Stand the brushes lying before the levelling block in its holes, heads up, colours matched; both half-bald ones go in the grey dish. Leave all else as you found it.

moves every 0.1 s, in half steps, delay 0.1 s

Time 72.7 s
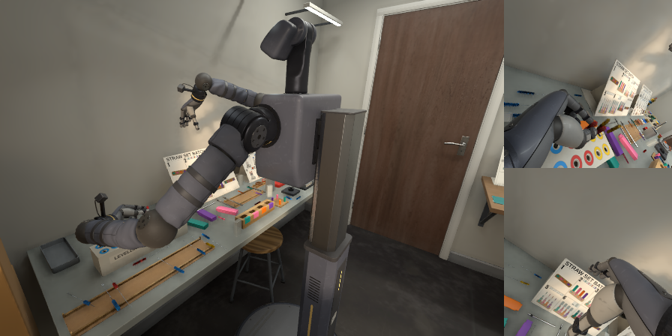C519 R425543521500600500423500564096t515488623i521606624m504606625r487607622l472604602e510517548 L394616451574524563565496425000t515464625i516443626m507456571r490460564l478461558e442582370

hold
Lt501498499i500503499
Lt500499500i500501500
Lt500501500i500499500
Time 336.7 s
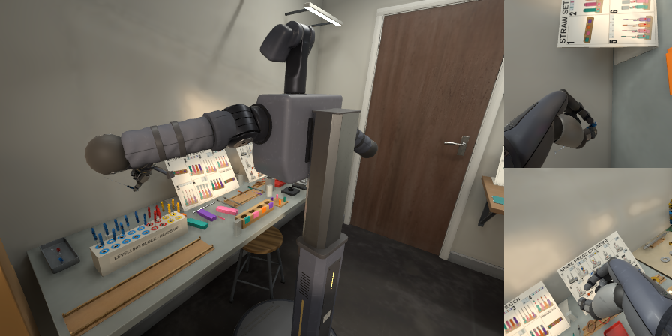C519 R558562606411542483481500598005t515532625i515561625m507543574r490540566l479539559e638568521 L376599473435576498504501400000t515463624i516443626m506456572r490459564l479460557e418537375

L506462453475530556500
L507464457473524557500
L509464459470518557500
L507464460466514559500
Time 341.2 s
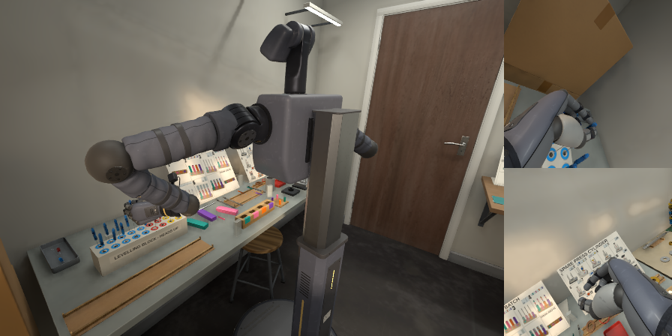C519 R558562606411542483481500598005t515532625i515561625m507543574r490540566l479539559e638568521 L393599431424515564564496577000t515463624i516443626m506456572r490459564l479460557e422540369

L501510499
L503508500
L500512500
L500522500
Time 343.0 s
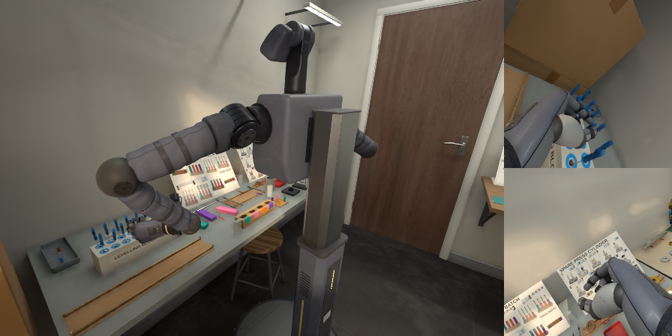C519 R558562606411542483481500598005t515532625i515561625m507543574r490540566l479539559e638568521 L393615430424515564564496577000t515463625i516443626m506456572r490459564l479460557e421552376

Lt500503500i500497500
Lt500504500i500495500
Li499495500
Lm500500501r500500501l500500501
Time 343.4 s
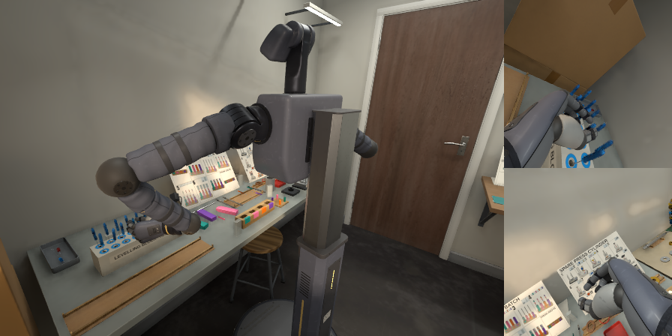C519 R558562606411542483481500598005t515532625i515561625m507543574r490540566l479539559e638568521 L393615431424515564564496577004t515467625i516439626m506456572r490459564l479460557e421552376

Li499499499m500500502r500500502
Ll500500502
hold
Ll500501501
hold
L504492496
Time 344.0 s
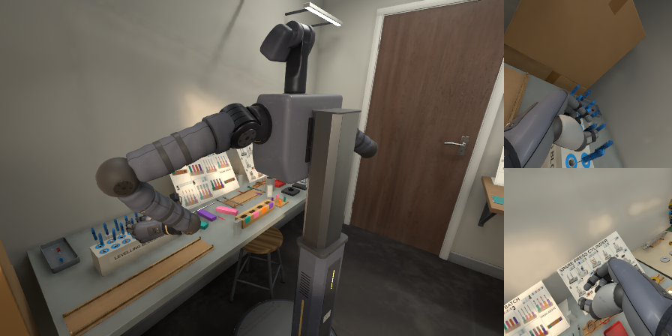C519 R558562606411542483481500598005t515532625i515561625m507543574r490540566l479539559e638568521 L393615431424515564564496577006t515468625i515438625m506456574r490460566l479461560e421552376

L514480488499502499500
L521466481498506496500
L522450471501512493500
L520436470
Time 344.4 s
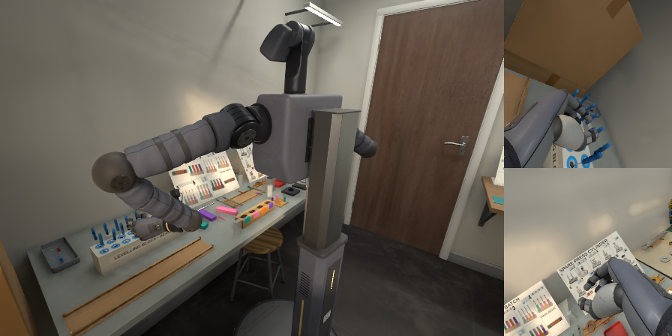C519 R558562606411542483481500598005t515532625i515561625m507543574r490540566l479539559e638568521 L397608427428518567567494574006t515468625i515438625m506456574r490460566l478461560e422544370

L519428477500500500500
L519428485500492506500
L525434488500490506500
L528448488500494506500
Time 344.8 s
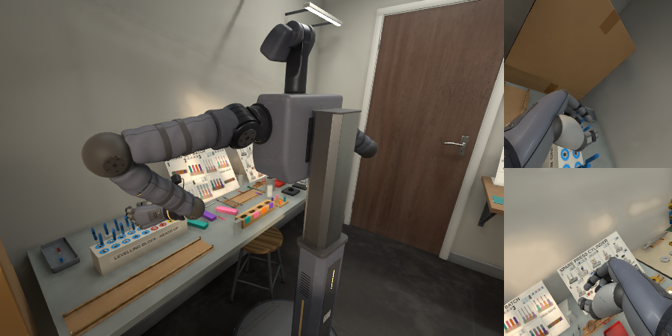C519 R558562606411542483481500598005t515532625i515561625m507543574r490540566l479539559e638568521 L402592422425517564564495577006t515468625i515438625m506456574r490460566l478461560e425533364

L522462488
L513476493
hold
hold
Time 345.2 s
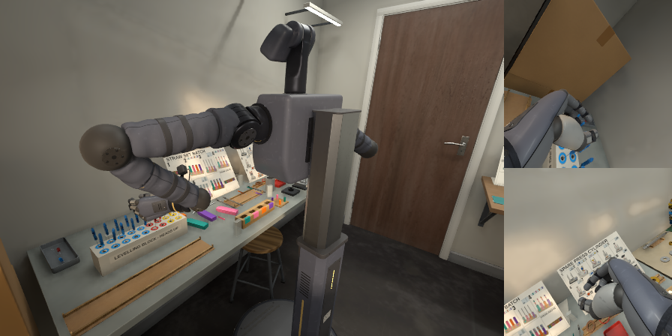C519 R558562606411542483481500598005t515532625i515561625m507543574r490540566l479539559e638568521 L405588421425516564564496577006t515468625i515438625m506456574r490460566l478461560e426530362

hold
hold
hold
hold
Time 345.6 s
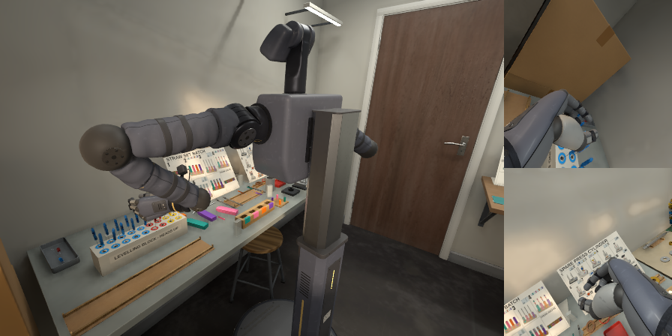C519 R558562606411542483481500598005t515532625i515561625m507543574r490540566l479539559e638568521 L404588421425515564564496577006t515468625i515438625m506456574r490460566l478461560e426530362

hold
hold
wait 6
L500500500500498500500
hold
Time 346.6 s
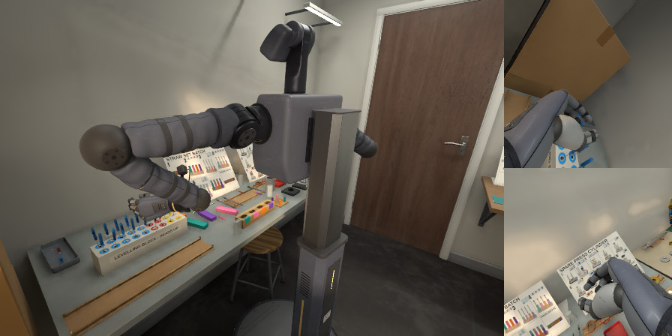C519 R558562606411542483481500598005t515532625i515561625m507543574r490540566l479539559e638568521 L404588421425515564564496577006t515468625i515438625m506456574r490460566l478461560e426531363

hold
hold
hold
hold
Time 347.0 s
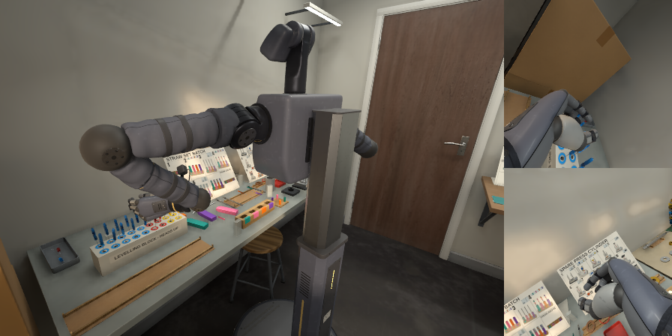C519 R558562606411542483481500598005t515532625i515561625m507543574r490540566l479539559e638568521 L404588421424515563564496577006t515468625i515438625m506456574r490460566l478461560e426531363

done
